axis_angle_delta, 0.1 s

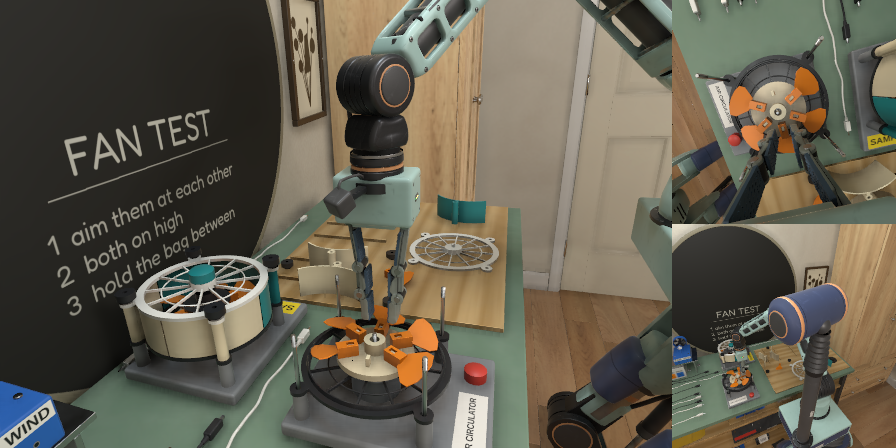R 462 254 128, 0 1 -100, 100 1 0, 23. Base. Camera 321 748 442, 35 -87 -36, -94 -35 -6

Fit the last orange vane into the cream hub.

position: 0.4 -1.8 2.2; rotation: 0.00 -0.01 -1.00 7.5; gripper: 2.6
